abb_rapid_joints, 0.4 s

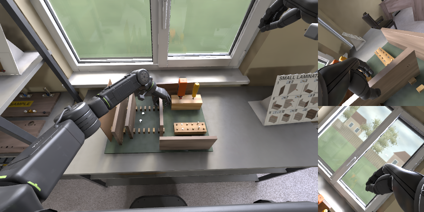R joints 73 82 -37 132 65 -63 44, 482 -281 1319, 56 10 -82, 81 14 57, 0, tips 12 37 105, 17 45 105, 3 41 105, -11 42 102, -24 44 92. L joints 61 8 -67 51 88 -64 -61, 573 -31 901, 0 0 -100, 2 100 0, 40, tips 13 -13 104, 18 -65 105, 4 -66 106, -11 -67 102, -23 -68 92. Torso joints 800. Base. Head -2 52. Camera 129 -5 1463, 61 -2 -79, -4 -100 0
T_ROB_R: MoveAbsJ [72.5,82.1,-36.9,131.5,65.2,-62.8,44.1], vmax, fine, tool0;
T_ROB_R: g_MoveTo 0.0;
T_ROB_R: Set_thumb [12.3,36.9,104.7];
T_ROB_R: Set_index [17.1,45.4,105.0];
T_ROB_R: Set_middle [3.5,40.9,105.2];
T_ROB_R: Set_ring [-10.8,42.0,102.2];
T_ROB_R: Set_little [-23.6,44.1,91.8];
T_ROB_L: MoveAbsJ [60.6,8.2,-66.6,51.4,88.1,-64.3,-61.2], vmax, fine, tool0;
T_ROB_L: g_MoveTo 40.0;
T_ROB_L: Set_thumb [12.6,-13.1,104.5];
T_ROB_L: Set_index [17.7,-65.4,105.3];
T_ROB_L: Set_middle [3.5,-66.0,105.6];
T_ROB_L: Set_ring [-10.8,-66.6,102.4];
T_ROB_L: Set_little [-23.3,-67.7,91.8];
Set_torso [799.8];
Set_base [0.0,0.0,0.0];
Set_head [-2.0,52.0];

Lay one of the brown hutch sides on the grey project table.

T_ROB_R: Set_thumb [11.4,40.6,103.5];
T_ROB_R: Set_index [16.9,42.8,104.1];
T_ROB_R: Set_middle [3.4,40.8,104.8];
T_ROB_R: Set_ring [-10.7,42.7,102.0];
T_ROB_R: Set_little [-23.2,44.8,91.8];
T_ROB_L: MoveAbsJ [58.0,4.5,-65.9,42.5,88.1,-61.6,-68.4], vmax, fine, tool0;
T_ROB_L: g_MoveTo 39.9;
T_ROB_L: Set_thumb [12.7,-12.9,104.5];
T_ROB_L: Set_index [18.0,-65.9,105.3];
T_ROB_L: Set_middle [3.5,-65.3,105.0];
T_ROB_L: Set_ring [-10.8,-66.4,102.4];
Set_head [-2.1,51.9];
